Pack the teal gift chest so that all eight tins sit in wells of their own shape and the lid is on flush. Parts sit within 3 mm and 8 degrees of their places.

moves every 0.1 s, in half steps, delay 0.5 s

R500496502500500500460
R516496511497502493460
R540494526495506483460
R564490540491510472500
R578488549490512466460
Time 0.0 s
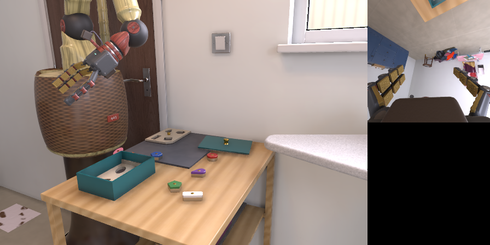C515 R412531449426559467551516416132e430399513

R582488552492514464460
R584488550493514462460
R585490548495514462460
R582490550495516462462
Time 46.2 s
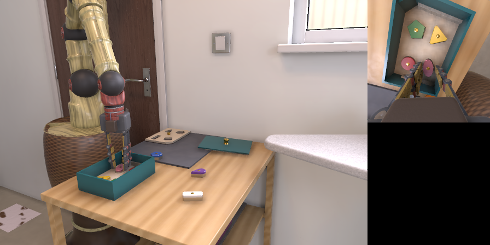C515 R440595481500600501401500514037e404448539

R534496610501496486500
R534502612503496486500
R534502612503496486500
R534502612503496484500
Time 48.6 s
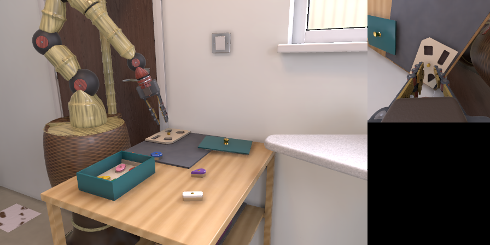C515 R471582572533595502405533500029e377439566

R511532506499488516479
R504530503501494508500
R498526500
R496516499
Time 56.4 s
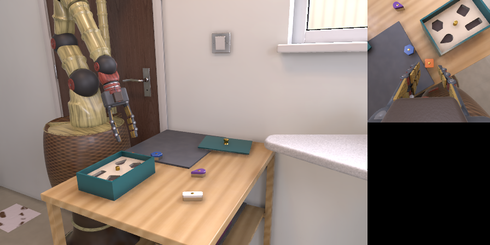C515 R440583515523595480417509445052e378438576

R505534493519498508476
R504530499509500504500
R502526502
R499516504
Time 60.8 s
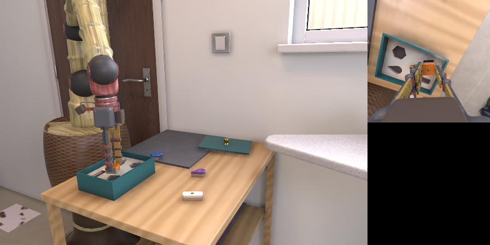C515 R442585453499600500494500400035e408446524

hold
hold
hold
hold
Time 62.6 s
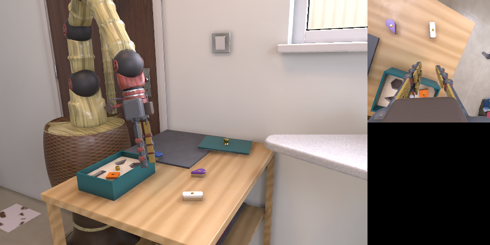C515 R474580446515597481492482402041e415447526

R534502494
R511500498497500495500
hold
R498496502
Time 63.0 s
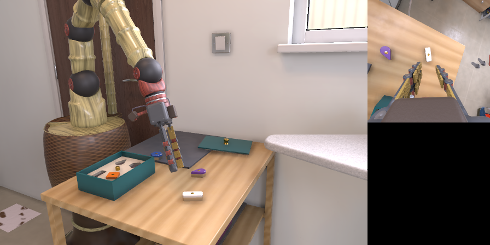C515 R492582442525592470490472405041e421451525

hold
hold
R501506496509500508500
R505516493516498515500
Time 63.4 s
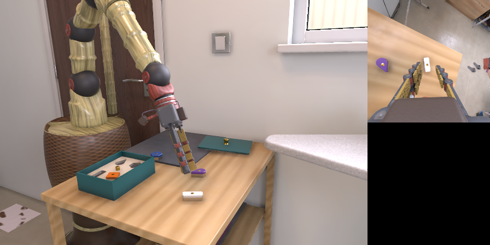C515 R499583441530589466489468406041e425453524

R511526486524498523500
R511530486528498526500
R511530484530498526500
R511532486528498526500
R508534487525500521500
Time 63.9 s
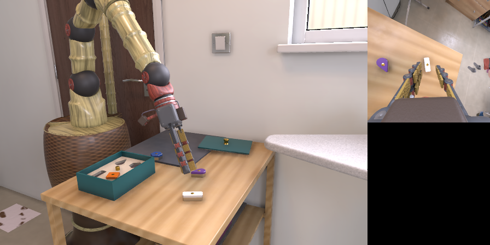C515 R499583441528590468489470405041e425453523

R505536493519500516472
R503534496510500510500
R500528500
R500516502
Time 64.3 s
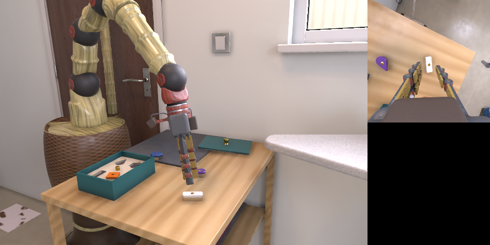C515 R502591437510599489495489401041e438465509

hold
hold
hold
hold
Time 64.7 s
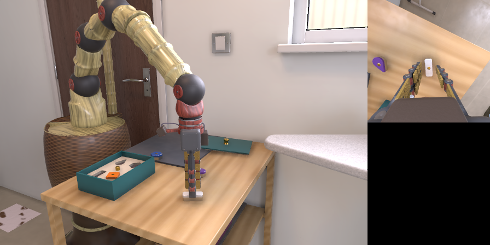C515 R503598435500600500496500400041e443473503

hold
R498466502500496500500
R495434503500490500500
R480406507498480498500
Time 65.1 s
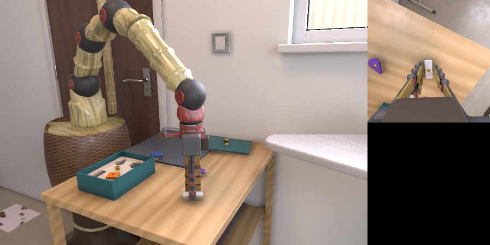C515 R503600435499600500496500400022e444474502

R458406517500470500500
R435422522500464500500
R420446528500460500500
R406470533502460500500
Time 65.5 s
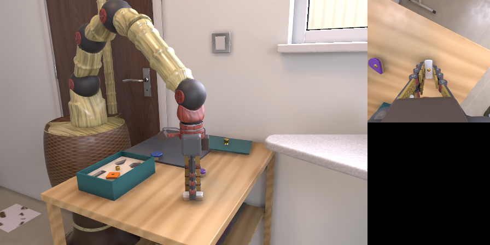C515 R503599435499600500497500400021e443474503

R398480534502460502500
R393490537502460502500
R391494537500460502500
R389498538500460502500
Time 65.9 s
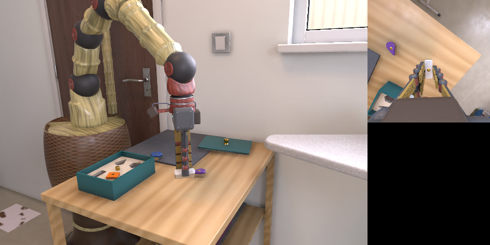C515 R496581438500600499515499401021e435461509

R389496536500458502500
R389496536500458502500
R389498536500460502500
R389502538502460502500
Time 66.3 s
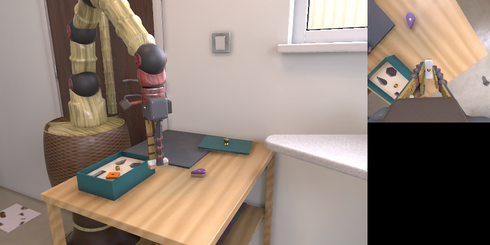C515 R473577446501600500546499411021e419449519

R394506535502460502500
R411520530499466504500
R432532524499476504500
R463526515500486502500
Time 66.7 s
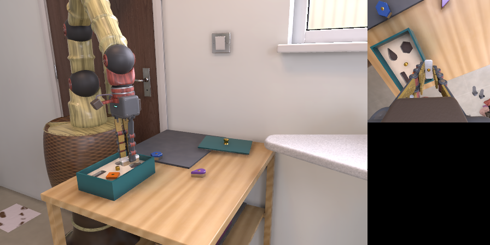C515 R453577452501600499567498426021e410444526

R487514506
hold
hold
hold
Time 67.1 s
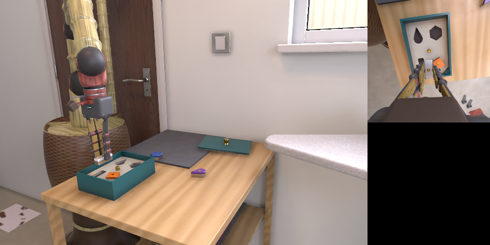C515 R432579459501600499585499447021e401441533

hold
R498518502
R496536501502502500500
R495540503
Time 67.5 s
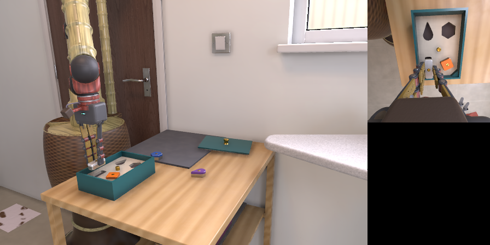C515 R428583460500600499588499452021e400442532

R498524502500500500514
R500514502498500500506
R499508504
hold
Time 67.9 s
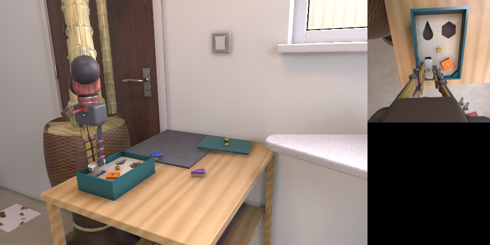C515 R427586461500600500588500452021e400442531

hold
hold
hold
hold
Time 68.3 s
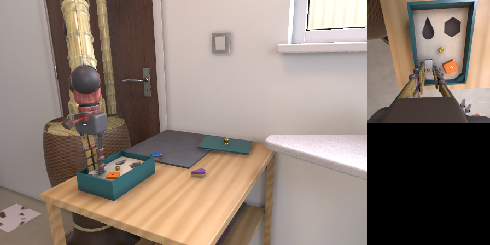C515 R427592460500600500587500451025e402445527

R502466502
R509436504498502500520
R543424510495512495500
R577440522494522489500
R603466525493530484500
R613488527493532482500
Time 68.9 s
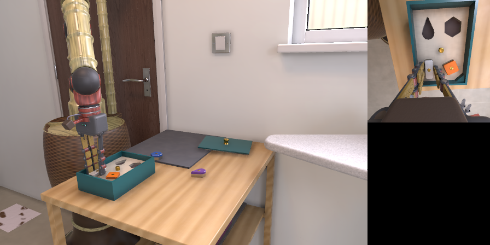C515 R427592460500600500587500451027e402445527

R617502528493534482500
R617504528491534480500
R615506529494532479500
R615506529494532477500
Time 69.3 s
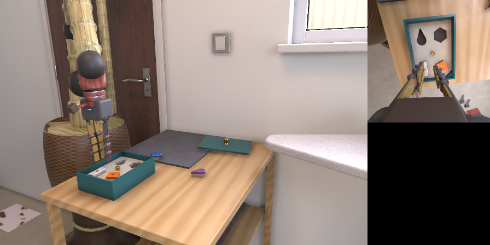C515 R438578463505600496582494443029e401440537

R615508527496532477500
R617508528497532475500
R617508526497532475500
R613506527498530475500
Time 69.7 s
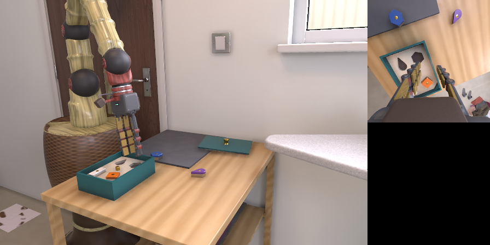C515 R459579467513599489567483427047e406440539

R599506525500526478500
R580504519500522480500
R544502512
R517498505
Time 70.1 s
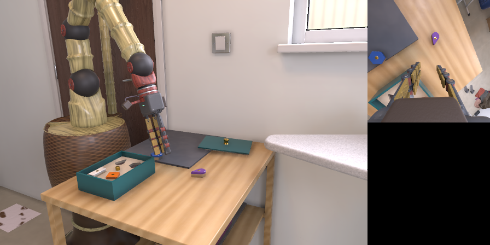C515 R486581474525595480542471414047e415443540

hold
R498498500500500498500
hold
R498498498502500500500
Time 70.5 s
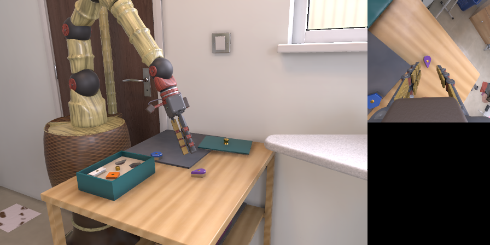C515 R505583478533591474522465409047e422446540

R501506496507500507500
R506514491511500516500
R510526488518500524500
R513530486521500528500
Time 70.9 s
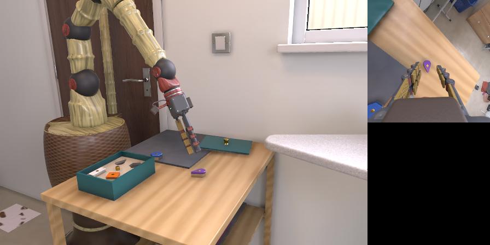C515 R506583478534590474521465409047e422446540

R513532486523502531500
R513532486523502529500
R510534490520500524500
R508536491515500519476
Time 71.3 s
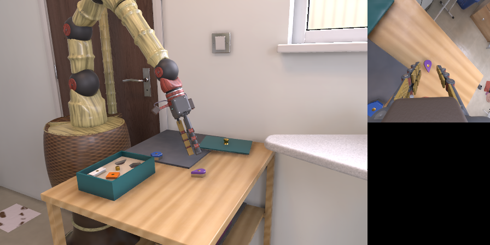C515 R507584478530593478523470407047e425447538

R503532496
R500528500502500502500
R498514502
hold
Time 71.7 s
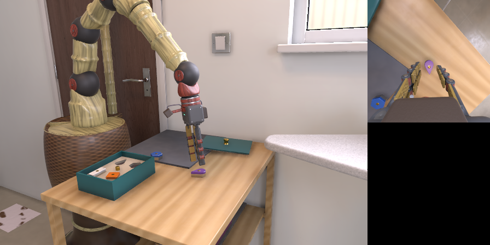C515 R510592475509599493526491404047e438455528

hold
hold
hold
hold
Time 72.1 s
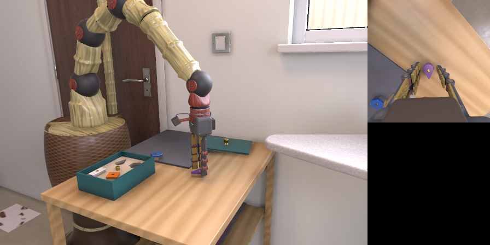C515 R511599473500600500527500404047e446462522

hold
R496498499
R496498497
hold
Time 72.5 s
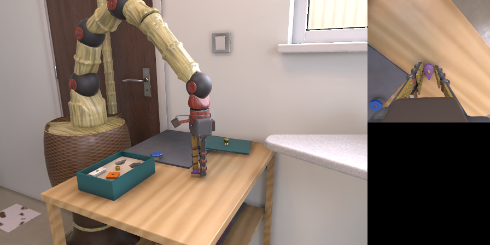C515 R511600473501600500527500404030e446463522

hold
hold
R496470499500506500500
R496442501500514500500
R492422501500526500500
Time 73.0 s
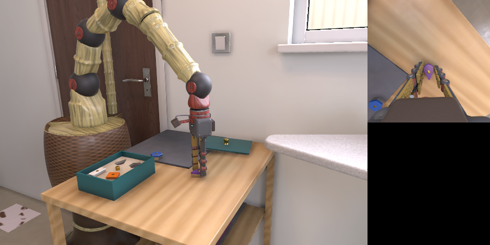C515 R511600473501600500527500404030e446463522

R483428503500534502500
R477444502500540502500
R471458503502542500500
R465468504502542500500
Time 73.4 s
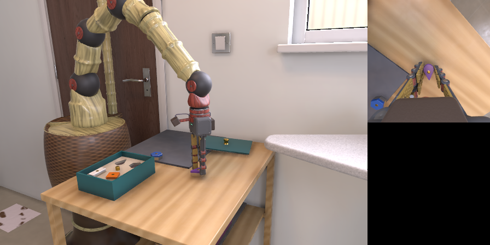C515 R511597473501600500524500403030e445462522

R461472503500540500500
R458478504500540500500
R458480504500540500500
R456484506502540502500
